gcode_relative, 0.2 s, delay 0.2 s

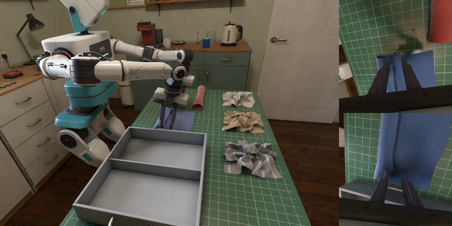R 504 -239 49, -21 2 -98, 98 -6 -21, 32. L 517 -21 50, -21 1 -98, 98 -6 -21, 32. Base. Camera 656 -904 508, -17 85 -50, 98 17 -5

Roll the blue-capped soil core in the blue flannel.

T1 G91 G1 X4.9 Y-2.1 Z23.4 A-0.3 B-0.4 C-1.0 S32.0
T2 G91 G1 X0.6 Y-1.0 Z16.7 A0.8 B-1.7 C-1.7 S84.6
